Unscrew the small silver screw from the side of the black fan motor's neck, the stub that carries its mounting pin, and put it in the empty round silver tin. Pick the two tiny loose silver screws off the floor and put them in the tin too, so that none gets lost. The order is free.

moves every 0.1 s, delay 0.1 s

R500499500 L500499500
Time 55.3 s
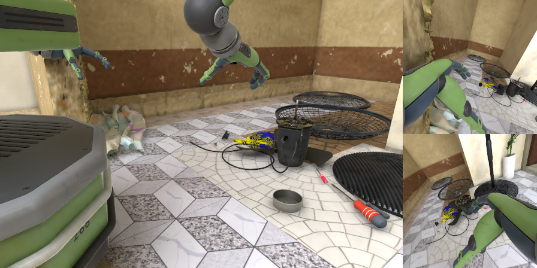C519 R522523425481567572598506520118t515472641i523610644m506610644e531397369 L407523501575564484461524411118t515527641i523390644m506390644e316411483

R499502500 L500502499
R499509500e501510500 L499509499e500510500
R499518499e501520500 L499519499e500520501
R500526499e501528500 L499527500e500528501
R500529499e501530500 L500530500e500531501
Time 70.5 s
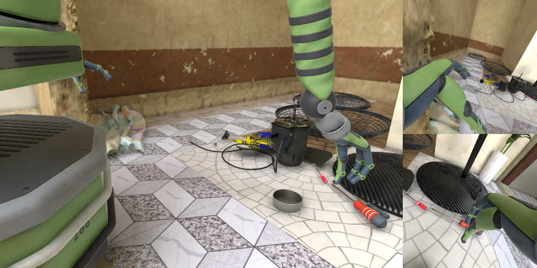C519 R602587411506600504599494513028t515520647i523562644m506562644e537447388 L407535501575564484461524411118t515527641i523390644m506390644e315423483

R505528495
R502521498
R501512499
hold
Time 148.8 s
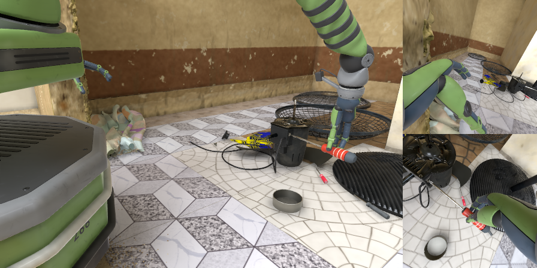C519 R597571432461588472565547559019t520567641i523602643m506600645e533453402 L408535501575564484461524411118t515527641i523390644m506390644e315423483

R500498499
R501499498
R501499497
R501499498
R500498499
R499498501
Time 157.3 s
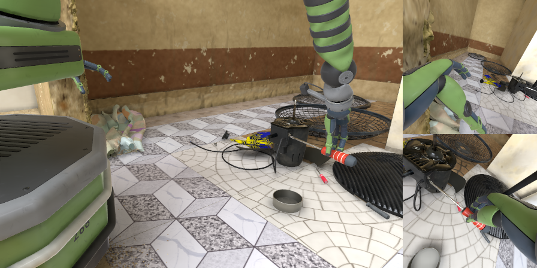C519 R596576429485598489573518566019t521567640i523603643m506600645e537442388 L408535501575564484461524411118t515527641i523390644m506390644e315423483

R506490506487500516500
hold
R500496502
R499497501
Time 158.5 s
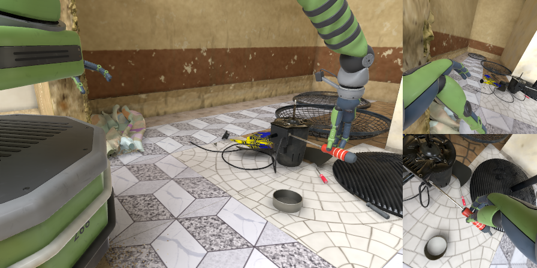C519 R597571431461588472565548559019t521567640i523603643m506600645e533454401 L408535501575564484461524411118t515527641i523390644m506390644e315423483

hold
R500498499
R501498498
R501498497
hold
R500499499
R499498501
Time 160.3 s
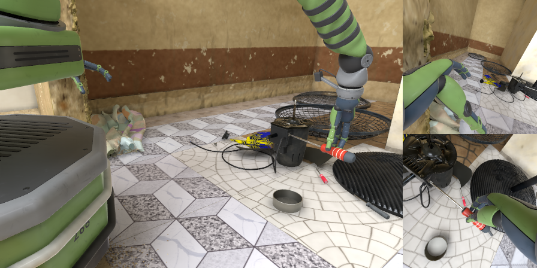C519 R597571432462588473565546560019t521568640i523603643m506600645e533453400 L408535501575564484461524411118t515527641i523390644m506390644e315423483

R495502498509500486500
R493504496512500481500
R491507495516500476500
R490509494518500472500
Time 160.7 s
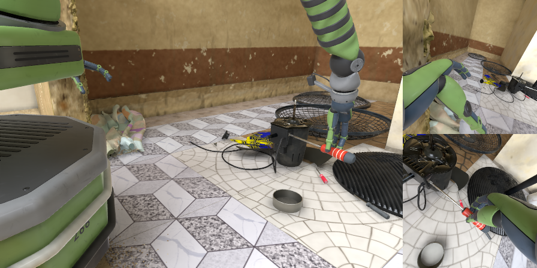C519 R596573432475595481571531563019t521568640i524603643m506600645e535444397 L408535501575564484461524411118t515527641i523390644m506390644e315423483

R490511495519500469500
R492510496520500467500
R495509498521500466500
R497509499522500466500
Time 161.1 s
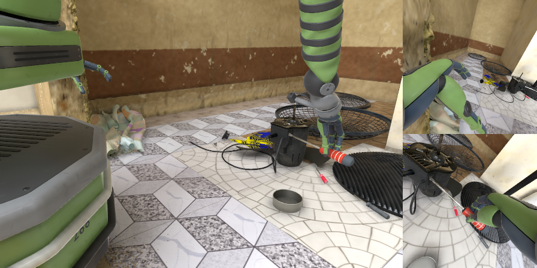C519 R594578431506600499575496566019t521568640i523603643m506600645e539443375 L407535501575564484461524411118t515527641i523390644m506390644e315423483

R499509500523500466500
R500511501524500466500
R501513501524499465500
R501515502523499465500
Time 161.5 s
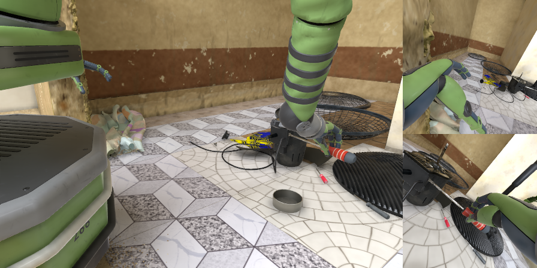C519 R596581432540589521567456560019t521567640i523603643m506600645e538463352 L408535501575564484461524411118t515527641i523390644m506390644e315423483

R501516502522499466500
R501516502522499467500
R502515503521499469500
R503514504519500471500
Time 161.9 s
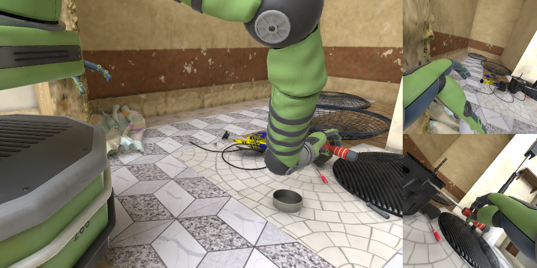C519 R599584433567563538545424547019t521567641i524602643m506600645e531488348 L408535501575564484461524411118t515527641i523390644m506390644e315423483

R503512504516500474500
R502509503514500478500
R500505502509500484500
R499502501505500492500
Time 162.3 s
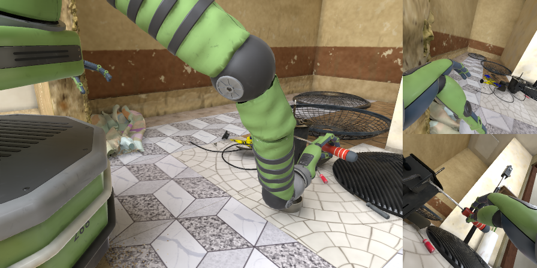C519 R601586435581536547522408532019t521567640i524602643m506600645e520509359 L408535501575564484461524411118t515527641i523390644m506390644e315423483

R498497500498500502500
R497494499493500511500
R497493497492500512500e522468467
R498494496494500509500
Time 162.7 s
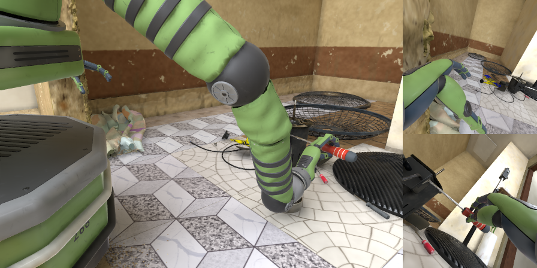C519 R601586435581535547521408532019t521567641i523603643m506600645e519511361 L408535501575564484461524411118t515527641i523390644m506390644e315423483

R499496495496500505500
R502497495
R502497495498499503500
R501496496497499505500
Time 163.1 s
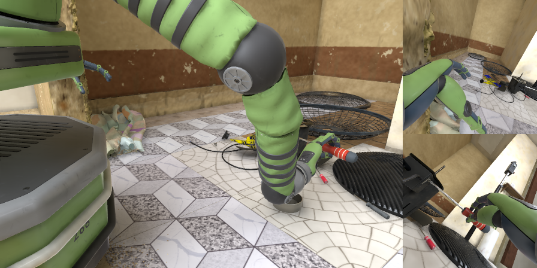C519 R601586433578545545529412537019t521567641i523603643m506600645e522505354 L407535501575564484461524411118t515527641i523390644m506390644e315423483

R499491496492500513500
R497487496486500523500
R496482496480500532500
R495479496476500538500e532411480
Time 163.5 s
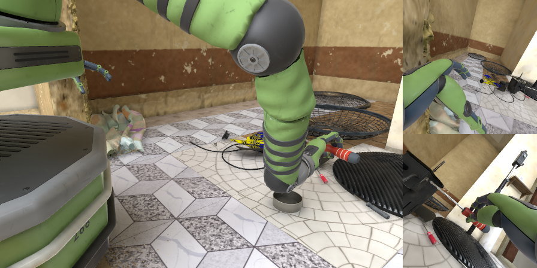C519 R601585432570559540542421544019t521567641i523603643m506600645e526497349 L408535501575564484461524411118t515527641i523390644m506390644e315423483

R494477498474499541500e531404500
R494477499473499543500e528399525
R495477501473498543500e523398553
R498478502475499540500
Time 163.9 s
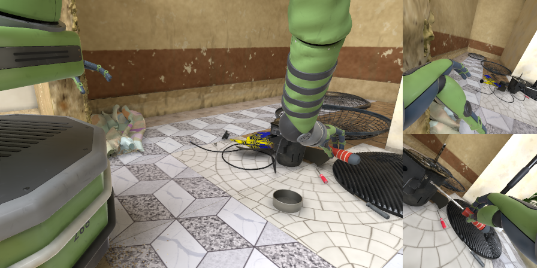C519 R598581430537591519568459561019t521567641i523603643m506600645e536470347 L408535501575564484461524411118t515527641i523390644m506390644e315423483

R501478503479500535500
R505479504482501530500
R508479506483501528500
R511480507482501528500e484485593
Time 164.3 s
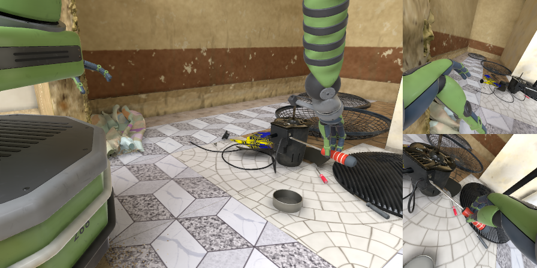C519 R595578429500600497574502567019t521567640i523603643m506600645e540445369 L408535501575564484461524411118t515527641i523390644m506390644e315423483

R513480508481501528500e482509584
R513482507482501525500
R510486506483500522500
R506490505488500515500
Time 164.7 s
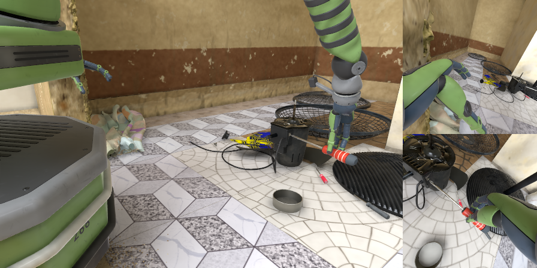C519 R597573430474595482570532564019t521568640i523603643m506600645e536444394 L408535501575564484461524411118t515527641i523390644m506390644e315423483

R502494504
hold
R499498501
R499499501
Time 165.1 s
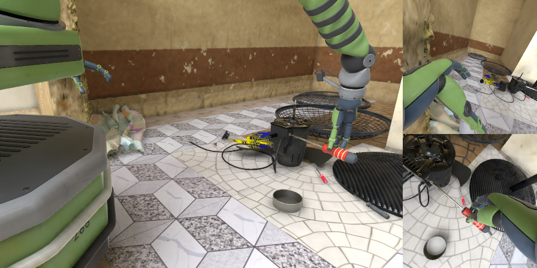C519 R597571431461588473565547560019t521568640i523603643m506600645e534453400 L407535501575564484461524411118t515527641i523390644m506390644e315423483

R498498502
R498498502
R498498502
R499498502
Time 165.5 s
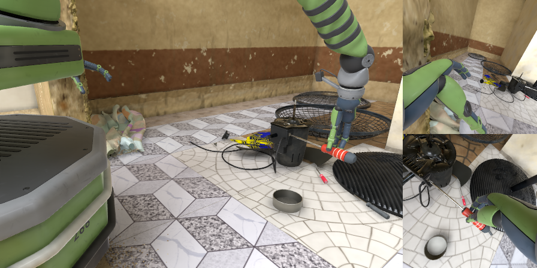C519 R597571431461588472565547560019t521568640i523603643m506600645e533453401 L408535501575564484461524411118t515527641i523390644m506390644e315423483

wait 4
R500499499
R501499498
hold
R501498498
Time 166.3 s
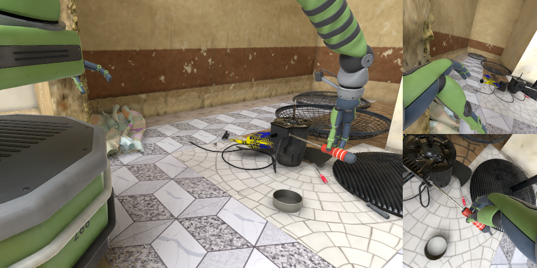C519 R597571431461588472565547560019t521567640i523603643m506600645e533453401 L408535501575564484461524411118t515527641i523390644m506390644e315423483

R500498499
R499498501
hold
R498498502
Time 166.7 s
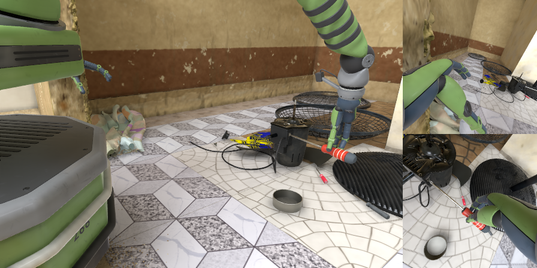C519 R597571431461588473565547560019t521568640i523603643m506600645e533453401 L407535501575564484461524411118t515527641i523390644m506390644e315423483

R499498501
hold
hold
hold
hold
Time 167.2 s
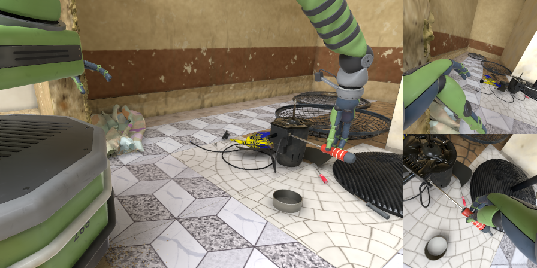C519 R597571432461588472565547560019t521568640i523603643m506600645e533453401 L408535501575564484461524411118t515527641i523390644m506390644e315423483

R499498501
R498499501501500498500
R497500501503500495500
R496501499506500492500
R495502497509500486500
R493504496512500481500
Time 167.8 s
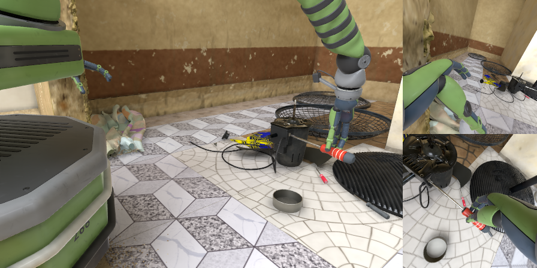C519 R596572432464590474567544561019t521567640i523603643m506600645e533450400 L408535501575564484461524411118t515527641i523390644m506390644e315423483

R491507495515500476500
R490509494517500472500
R491510495519500469500e517506414
R493510496520500467500
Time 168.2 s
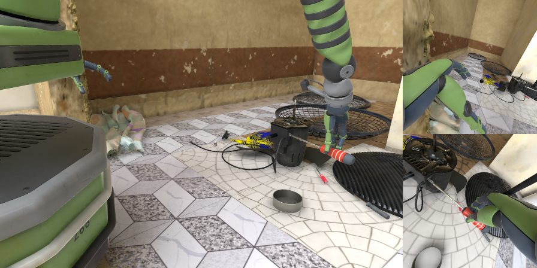C519 R595575431485598488573519565019t521568640i523603643m506600645e537440389 L408535501575564484461524411118t515527641i523390644m506390644e315423483

R495509498522500466500
R497509500523500466500
R499510500524500466500
R500511501524500466500
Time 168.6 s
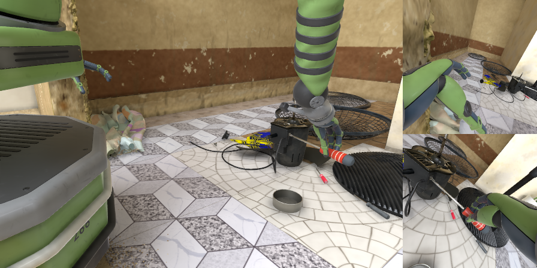C519 R595579431515599504574486566019t521568640i523603643m506600645e540451363 L407535501575564484461524411118t515527641i523390644m506390644e315423483

R500513501523499466500
R501515502523499466500
R501516502522499466500
R502516503522500467500
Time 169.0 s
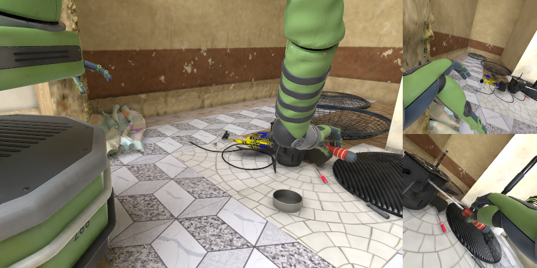C519 R597582432551581528559443556019t521568640i524603643m506600645e535474349 L408535501575564484461524411118t515527641i523390644m506390644e315423483

R502515503520500468500
R503514504519500470500
R503512504517499474500
R502509503514499478500
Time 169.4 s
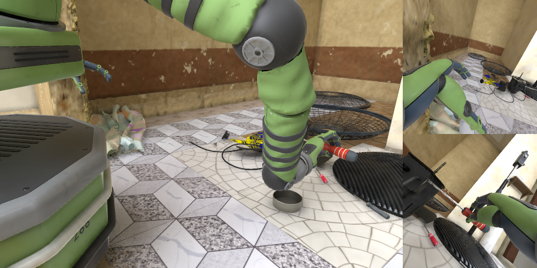C519 R600585434574552543535416541019t521567640i524602643m506600645e526498354 L408535501575564484461524411118t515527641i523390644m506390644e315423483

R500505502509500485500
R499501501504500492500
R498497500498500502500
R497494499493500510500
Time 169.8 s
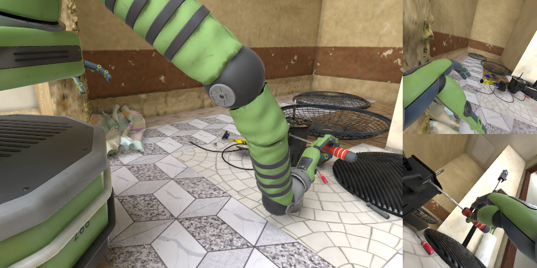C519 R601587435582531548518406530019t521568640i523603643m506600645e517513364 L408535501575564484461524411118t515527641i523390644m506390644e315423483

R497494497492500512500
R498494497494500510500
R500496495e508487485
R502497495
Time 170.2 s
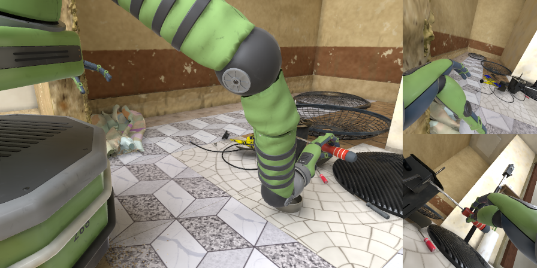C519 R601586434579541546526410535019t521567640i523603643m506600645e523505358 L407535501575564484461524411118t515527641i523390644m506390644e315423483

R502497495498500502500
R501496496497500505500
R498492497491500513500
R497487496485500523500
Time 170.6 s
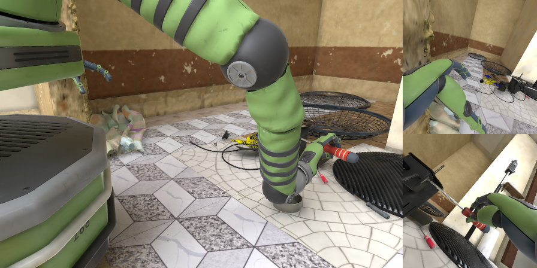C519 R601586433577546545530413538019t521568640i523603643m506600645e524503355 L408535501575564484461524411118t515527641i523390644m506390644e315423483

R496480496478500533500
R494477496474499541500
R493475498471499546500
R494475499471499547500
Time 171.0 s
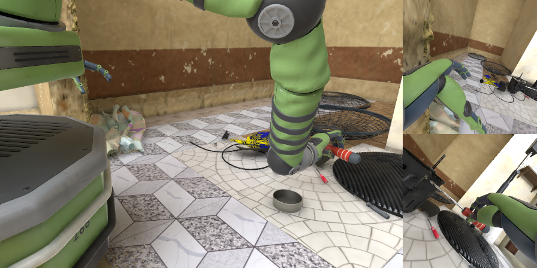C519 R600584431560573533553433552019t521568640i523603643m506600645e533482348 L408535501575564484461524411118t515527641i523390644m506390644e315423483

R496475501472499546500
R499476502475500541500
R503477504478500537500
R507477506480501533500
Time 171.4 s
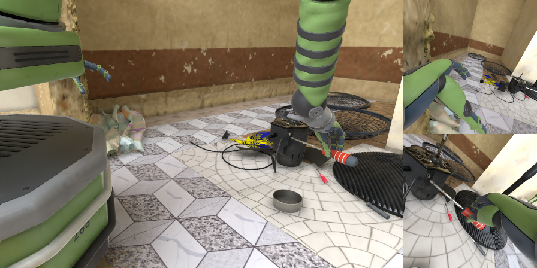C519 R596580429517598506573483566019t521568640i523603643m506600645e540451361 L408535501575564484461524411118t515527641i523390644m506390644e315423483

R511478507481501531500e484480595
R513479508481501530500e483508584
R513481508481501527500e484528563
R510485507483500523500e487542545 Le500500500
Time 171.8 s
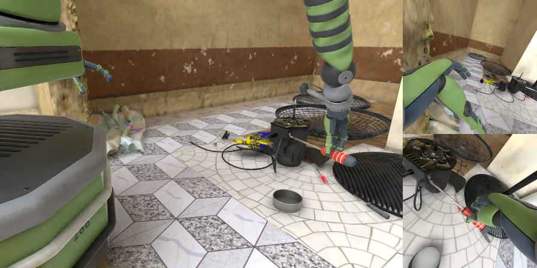C519 R596575429481597487572523565019t521568640i523603643m506600645e537442388 L408535501575564484461524411118t515527641i523390644m506390644e315423483

R506490506487500515500
R502494503
R500496503
hold
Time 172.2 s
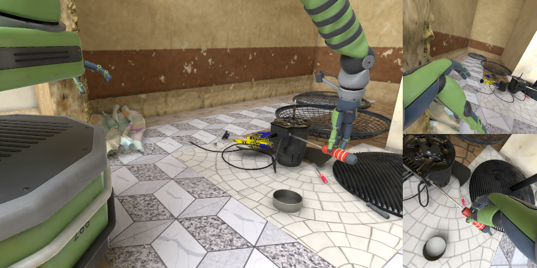C519 R597571430462588473565546560019t521568640i523603643m506600645e534452400 L407535501575564484461524411118t515527641i523390644m506390644e315423483

R499498502
R498499502
R498498502
R498498502
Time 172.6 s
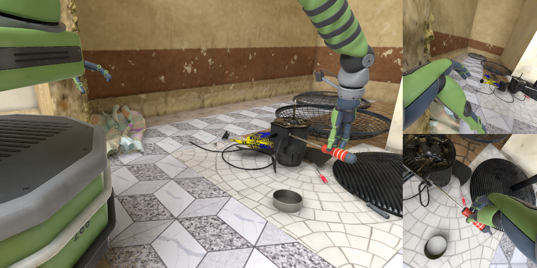C519 R597571431461588472565548559019t521568640i523603643m506600645e533453401 L407535501575564484461524411118t515527641i523390644m506390644e315423483

hold
hold
hold
hold
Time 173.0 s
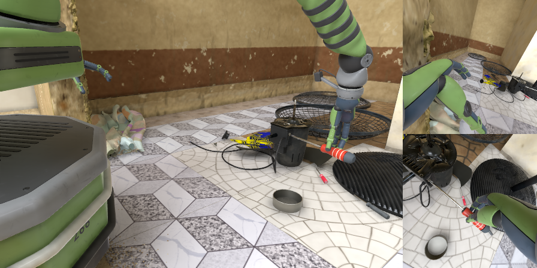C519 R596571431461588472565548559019t521568640i523603643m506600645e533452401 L408535501575564484461524411118t515527641i523390644m506390644e315423483

hold
R499499501501500499500
R498499501502500498500
R497500501504500495500
R496500499505500492500
R495502498509500487500
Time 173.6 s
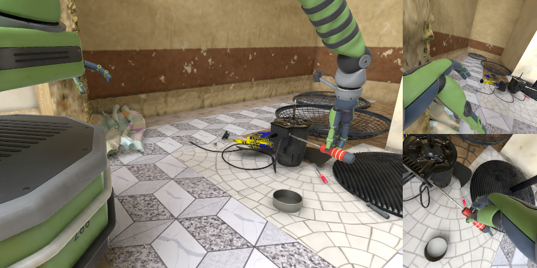C519 R596571432463589473566546560019t521568640i523603643m506600645e533451400 L408535501575564484461524411118t515527641i523390644m506390644e315423483

R493505496512500482500
R492507495516500476500
R490510495518500472500
R491510495519500469500
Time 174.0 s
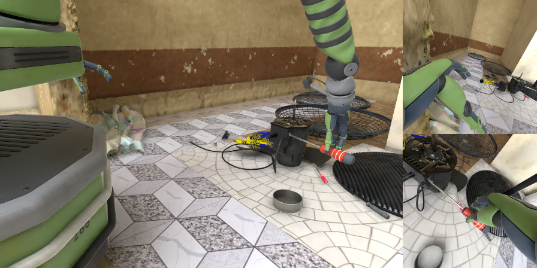C519 R595574431481597486573524565019t521568640i523603643m506600645e535442394 L408535501575564484461524411118t515527641i523390644m506390644e315423483

R492510496520500467500
R495509498521500466500e506551407
R498509499522500466500
R500510501523500465500
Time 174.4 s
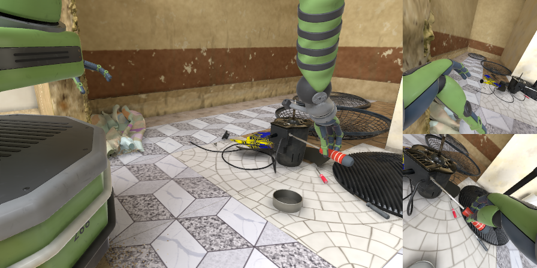C519 R594579431510599502575491566019t521568640i523603643m506600645e540447368 L407535501575564484461524411118t515527641i523390644m506390644e315423483

R500512501523500466500
R500513501523499465500
R501515501523499466500
R501516502523499466500
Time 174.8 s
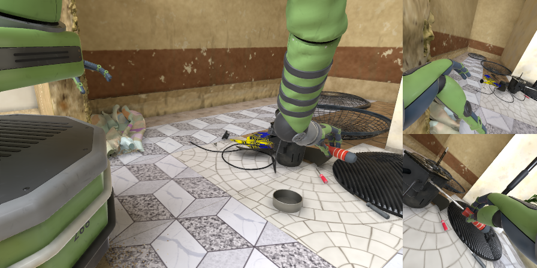C519 R597582432548584525562447558019t521568640i523603643m506600645e537469350 L408535501575564484461524411118t515527641i523390644m506390644e315423483

R502516503522499467500
R502515503521499468500
R503514503519500471500
R503512504517500474500
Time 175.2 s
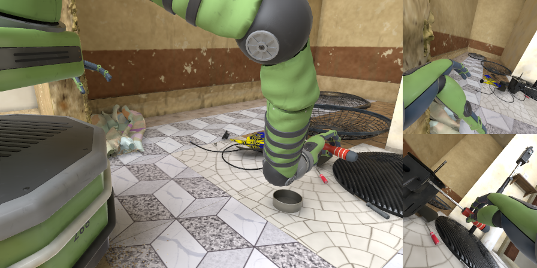C519 R600585434572555542538418543019t521568640i524602643m506600645e529494350 L408535501575564484461524411118t515527641i523390644m506390644e315423483

R503509504514500478500
R501505503509500485500
R499502501504500492500
R498497500498500502500
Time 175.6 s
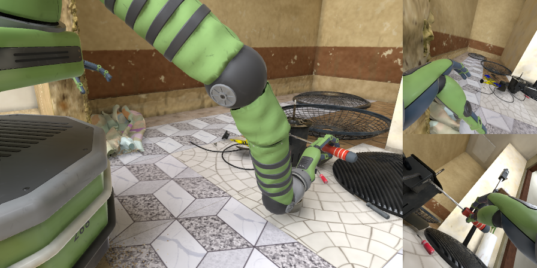C519 R602587435582532548519407531019t521568640i523603643m506600645e518512362 L408535501575564484461524411118t515527641i523390644m506390644e315423483

R497494498493500510500e518473473
R497493497492500512500
R498494496494500509500
R499496495
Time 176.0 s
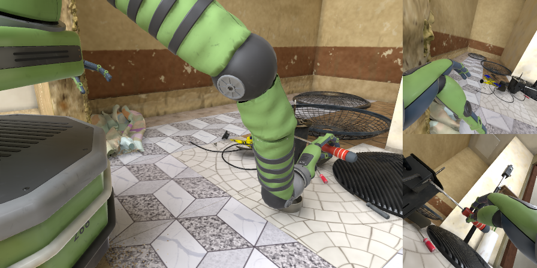C519 R601586434579541546526410535019t521568640i523603643m506600645e521508358 L407535501575564484461524411118t515527641i523390644m506390644e315423483

R501497495498499503500
R501497496498499503500
R501496496497500505500
R499492496492500513500
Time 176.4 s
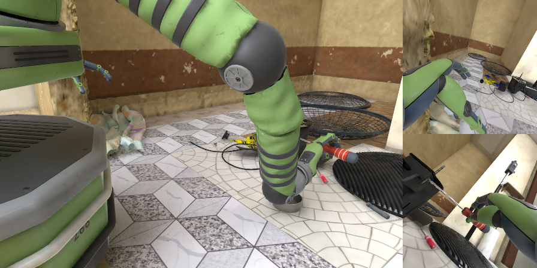C519 R601586433577545545529412537019t521568640i523603643m506600645e523504354 L407535501575564484461524411118t515527641i523390644m506390644e315423483

R497487496486500523500
R496481496479500532500
R494478496475500539500e533408479
R493476497473499543500e531401497
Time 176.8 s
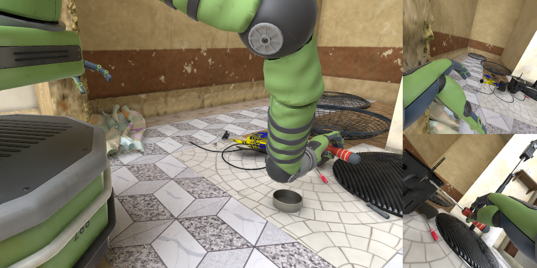C519 R600585432567563538545424547019t521568640i523603643m506600645e529491348 L408535501575564484461524411118t515527641i523390644m506390644e315423483

R493476499473498544500
R495476501473498543500
R498478503476499539500
R502478503479500535500
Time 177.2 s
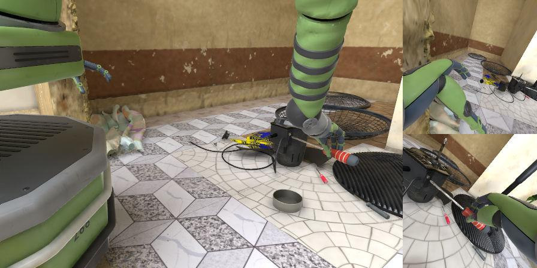C519 R596581429525596512571473565019t521568640i523603643m506600645e538462351 L408535501575564484461524411118t515527641i523390644m506390644e315423483

R505479504481501531500
R508479505482501529500
R511480507482501528500e483487595
R513480508481501528500e482513581
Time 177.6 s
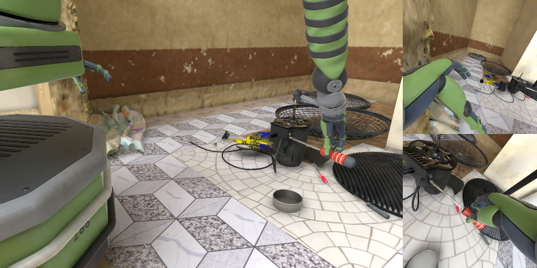C519 R595577429491599492574512567019t521568640i523603643m506600645e539442377 L408535501575564484461524411118t515527641i523390644m506390644e315423483

R513483507482501525500
R509487506484500521500
R505491504489500514500
R501494503
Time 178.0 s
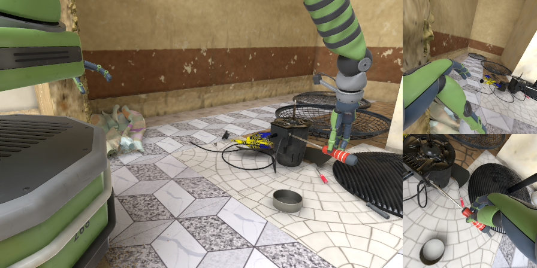C519 R597572430467592478568540562019t521568640i523603643m506600645e535448397 L408535501575564484461524411118t515527641i523390644m506390644e315423483

hold
R499497502
R499498502499500499500
hold
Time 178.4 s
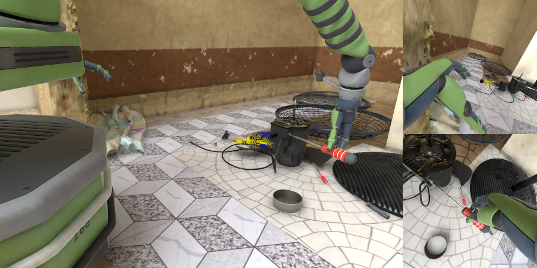C519 R597571430461588473564547560019t521568640i523603643m506600645e534453400 L407535501575564484461524411118t515527641i523390644m506390644e315423483

R498499502
R498499502
R498499502500500500500
R499498501
